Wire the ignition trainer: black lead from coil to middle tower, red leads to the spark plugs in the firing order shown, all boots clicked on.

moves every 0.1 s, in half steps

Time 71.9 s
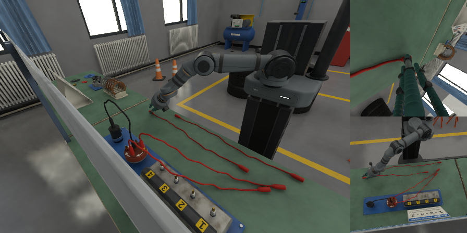C534 R449644481453571552412465467032e527555432

R485520514
R490514509
R495508504
hold
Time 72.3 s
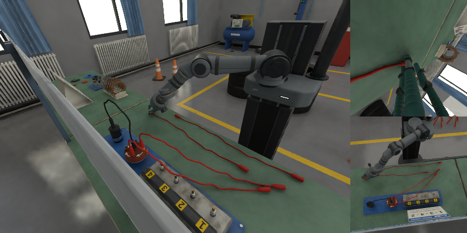C534 R445648484452572551412465467032e525559435

hold
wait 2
R501502502500500500468
hold
hold
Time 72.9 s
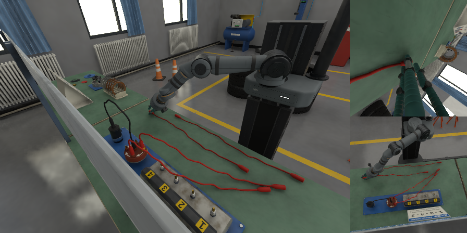C534 R446648484452572551412465467027e525559435

hold
hold
hold
hold
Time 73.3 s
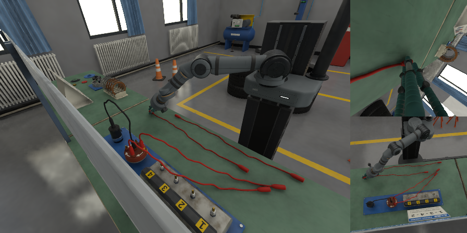C534 R446648484452572551412465467020e525559435

hold
hold
R500492500
R500484500
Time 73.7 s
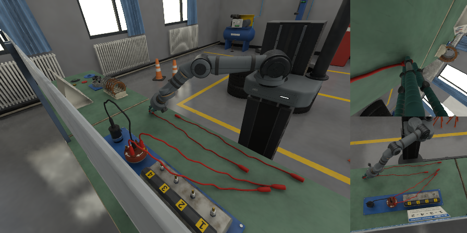C534 R445647484452571551412465467019e525558435

R500472500
R500466500
R499478498
R499492498
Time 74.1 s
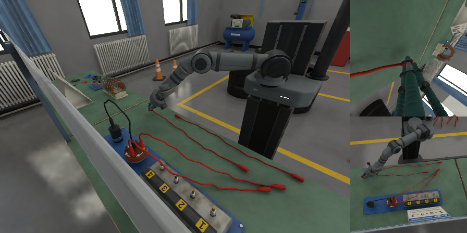C534 R446642484452572551412465467019e526553435

hold
hold
R500480484496504499500
R497460466489508497500
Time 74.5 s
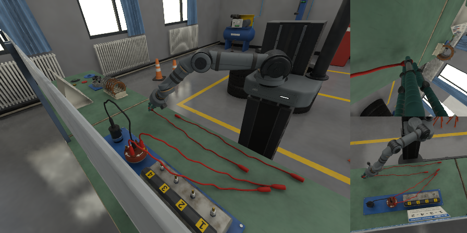C534 R446641484453572551412465468019e525551434

R496452455478512496500
R496454455469516494500
R497454453467518493500
R497456453467520493500
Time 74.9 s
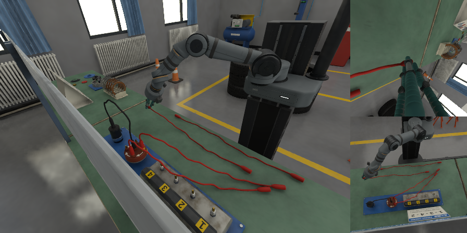C534 R445629473461582541408463485019e519532435

R498460449465520493500
R497462445465518493500
R496466441465518493500
R495468439465518493500
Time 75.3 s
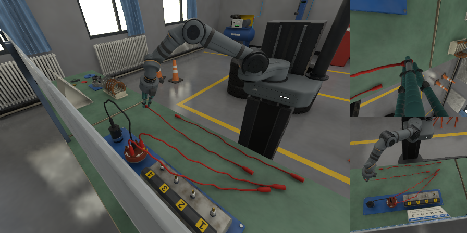C534 R444621461470592525406467508019e516522438

R495472437465518493500
R494474435465518493500
R493476431465518495500
R493480431465518495500e490496509
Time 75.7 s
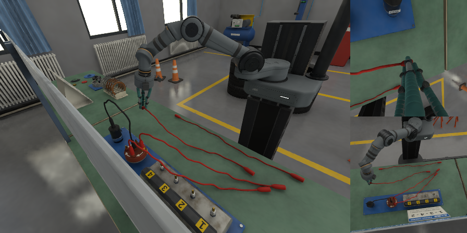C534 R443615447477597504407476528019e515521440

R493482431465518495500
R491486432465520495500
R493492431465520493500
R493490431465518495500
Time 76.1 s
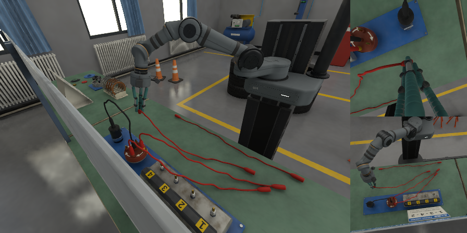C534 R442612434480597486411488544019e512522442

R493492431467518495500
R493494431467520495500
R491496430465518495500
R491498432465518495500
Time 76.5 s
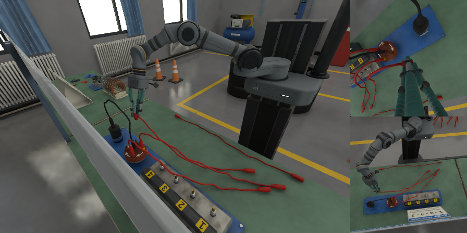C534 R441610417481591463419507558019e510525442

R491500432467520495500
R491502432467520495500
R488504433467518495500
R486510433467518495500
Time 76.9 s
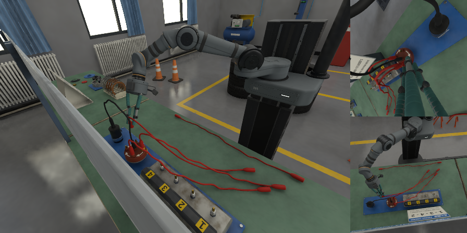C534 R439610402478580444429526565019e509530441

R483522430474514497500
R480532429481510499500
R483534438
R486530458
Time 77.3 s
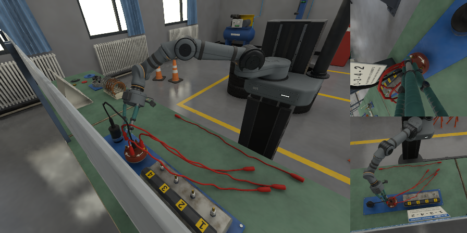C534 R435616387476572435435537566019e506539436

R491518482500502500500
R497506497
hold
hold
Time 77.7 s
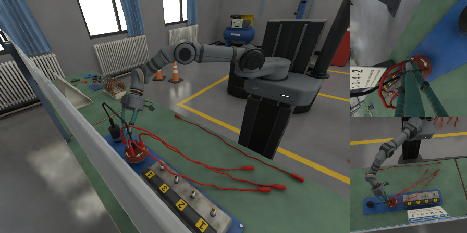C534 R434619385475572435435538566019e506542435

hold
hold
hold
hold
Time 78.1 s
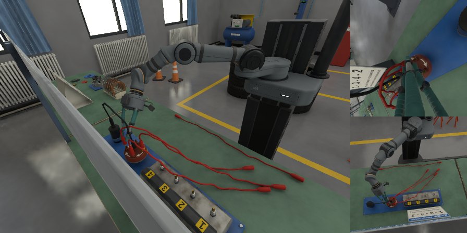C534 R434619385475572435435537566019e506542434

R500508500498500501500
R500514500
R498516501
R500516500
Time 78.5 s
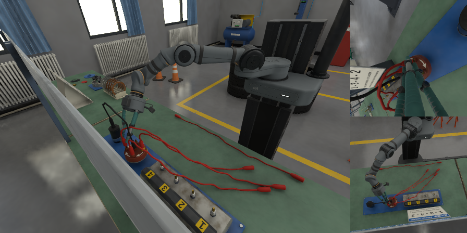C534 R434622385475571434435538566019e506544435

R502518499
R500518500
R502514499
hold
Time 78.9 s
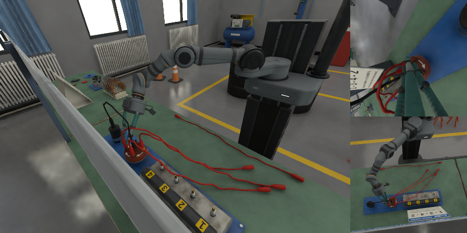C534 R434623384474570434435538566019e505546435

R502510499501500498500
hold
hold
hold
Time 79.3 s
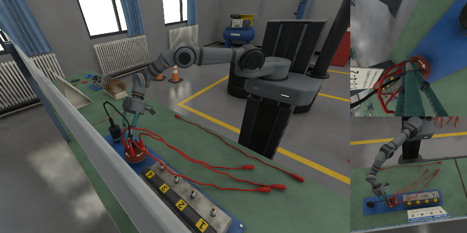C534 R434623384474570434435538566019e505546435

hold
R502520499
R502532499
R502536499
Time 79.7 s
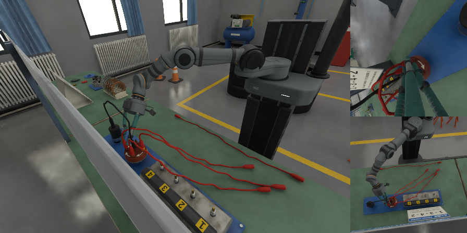C534 R434625385474569433435539565019e505548435

R502542499
R502544499
R502538499
hold
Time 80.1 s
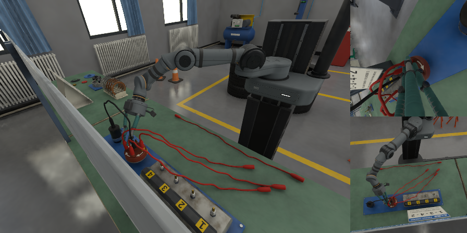C534 R434626385473568432435539565019e505550436

hold
R502526499
R502512499
R502504499
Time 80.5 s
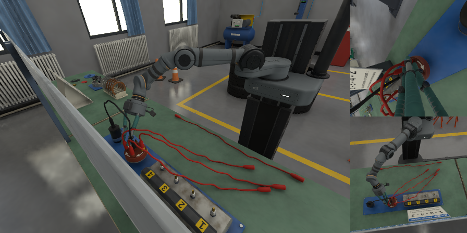C534 R434626385474570433435538566019e505548435

R502498499
R502496499
hold
hold
R502496499499500498510
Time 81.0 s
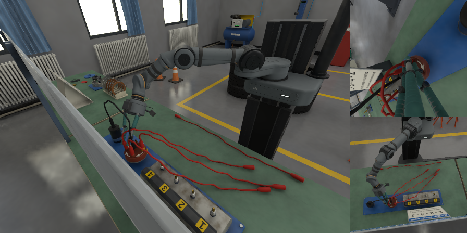C534 R434626384475571435435538566019e505547435

R502496499499500498508
hold
hold
R503492512
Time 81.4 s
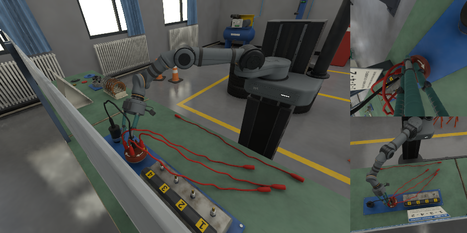C534 R434625384475571434436538566028e505547435

R510472528
R521454546502498501500
R533444559507496502500
R538450562515490502504
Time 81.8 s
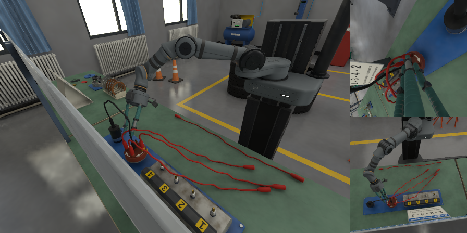C534 R438616394474572436435536566028e508535439

R541464557526484503500
R545478550532480504500
R548484547532480504500
R551490548533480505500
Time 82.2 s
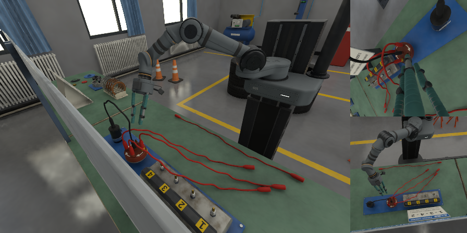C534 R447610406479583449425519564031e515520439

R553494548533480505500
R552498546534480503500
R554502545534480503500
R554504545535480505500
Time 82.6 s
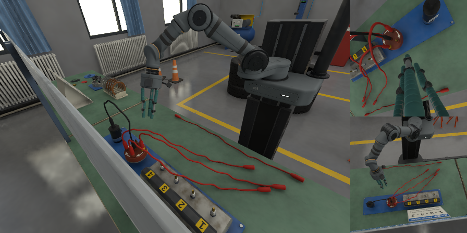C534 R459609416480593468416501554031e523510436

R556504545535480505500
R555506543533480505500
R554508545533480505500
R552510546534480503500
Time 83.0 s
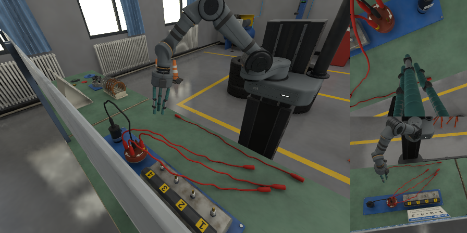C534 R471610426478597488410485540031e532502431

R552510546534480503500
R554512545535480505500
R554512545535482505500
R552514544535482505500
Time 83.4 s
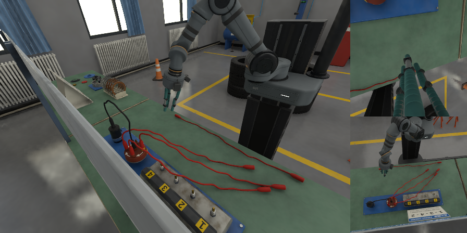C534 R483613436474596508406473521032e540498426

R549514542535480505500
R549516540535480505500
R547518541533482505500
R543522544533482507500
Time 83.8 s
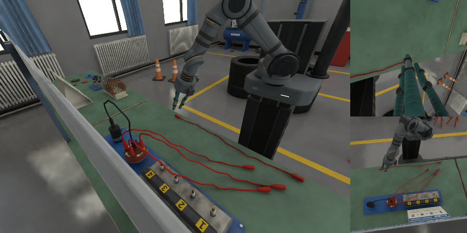C534 R493616445467591526406466500031e552503420

R540528547535482507500e565558488
R534536547535482507500e558570498
R521544544535482507500e553580504
R509552541533484507500e533586507
